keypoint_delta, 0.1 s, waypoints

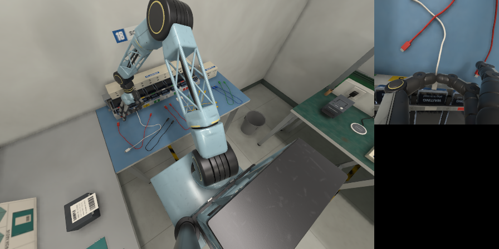R -378 779 610, -5 99 -13, -78 -12 -62, 0, tips 0 -12 159, 30 99 174, 0 7 161, -30 99 174. Base. Camera 1631, 0 85 53, 100 0 0

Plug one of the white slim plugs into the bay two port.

R502501498508501507490498493t500492500i500523486m500510499r500519488 B500500501
